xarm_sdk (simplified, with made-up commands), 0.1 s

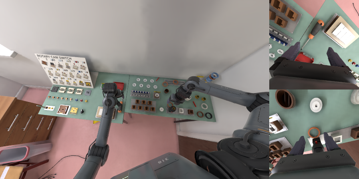R 289 -393 58, -9 4 -100, -53 -85 1, 65. L 461 46 126, 0 0 -100, 0 100 0, 94. Base. Camera 215 -19 820, 37 -13 -92, -33 -94 0
right.set_servo_cartesian([289.2, -393.5, 57.9, 179.4, 5.4, -32.1])
right.set_gripper_position(585)
left.set_servo_cartesian([461.1, 45.9, 126.0, 180.0, 0.0, 180.0])
left.set_gripper_position(850)
base.move(0.0, 0.0, 0.0)

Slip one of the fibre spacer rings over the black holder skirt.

right.set_servo_cartesian([289.2, -393.4, 42.9, 179.4, 5.2, -32.3])
left.set_servo_cartesian([461.1, 45.7, 126.0, 180.0, 0.0, 180.0])
base.move(0.0, -0.1, 0.0)
